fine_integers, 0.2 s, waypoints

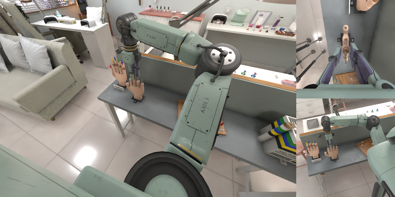R 672 283 195, 0 0 -100, 100 -9 0, 25. Base. Camera 229 28 566, 62 23 -75, 35 -93 0
67152,28252,19469,23136,21208,-12,2475,0,0,0

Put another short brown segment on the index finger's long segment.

67162,28094,21265,23198,21160,18,2475,-31,32,0
